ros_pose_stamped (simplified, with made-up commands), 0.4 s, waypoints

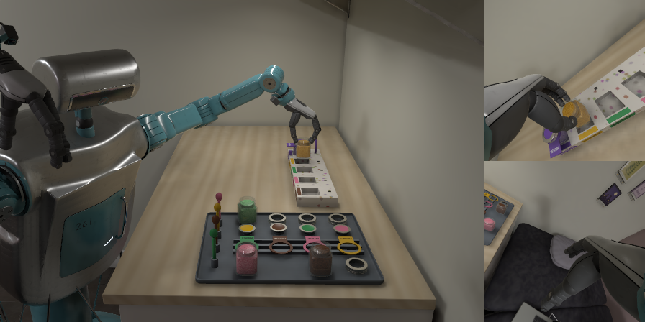R 445 -314 360, 0 0 -100, 100 0 0, 96, tips 15 -12 123, 21 106 124, 4 106 125. L 493 624 112, 0 -1 -100, -85 -53 0, 34, tips 15 -23 124, 24 -72 125, 6 -72 125. Base. Camera 984 -692 566, -45 82 -36, 88 48 0
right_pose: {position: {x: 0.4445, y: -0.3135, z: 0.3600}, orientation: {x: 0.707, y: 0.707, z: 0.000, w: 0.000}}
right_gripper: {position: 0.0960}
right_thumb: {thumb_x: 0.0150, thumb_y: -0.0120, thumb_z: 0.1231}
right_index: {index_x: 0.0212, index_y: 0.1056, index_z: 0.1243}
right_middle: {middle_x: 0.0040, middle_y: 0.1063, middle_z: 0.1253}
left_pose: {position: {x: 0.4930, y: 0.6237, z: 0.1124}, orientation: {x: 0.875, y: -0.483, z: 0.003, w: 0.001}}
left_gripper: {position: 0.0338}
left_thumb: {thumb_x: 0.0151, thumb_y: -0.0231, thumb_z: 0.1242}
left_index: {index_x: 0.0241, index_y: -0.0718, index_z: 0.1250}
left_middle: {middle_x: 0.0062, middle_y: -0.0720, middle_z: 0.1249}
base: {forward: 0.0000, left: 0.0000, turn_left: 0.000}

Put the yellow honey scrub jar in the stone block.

right_pose: {position: {x: 0.4445, y: -0.3138, z: 0.3600}, orientation: {x: 0.707, y: 0.707, z: 0.000, w: 0.000}}
left_pose: {position: {x: 0.4899, y: 0.6334, z: 0.1004}, orientation: {x: 0.876, y: -0.483, z: 0.001, w: -0.001}}
left_gripper: {position: 0.0197}
left_thumb: {thumb_x: 0.0160, thumb_y: -0.0376, thumb_z: 0.1211}
left_index: {index_x: 0.0226, index_y: -0.0646, index_z: 0.1232}
left_middle: {middle_x: 0.0061, middle_y: -0.0646, middle_z: 0.1229}
base: {forward: -0.0002, left: 0.0003, turn_left: 0.000}
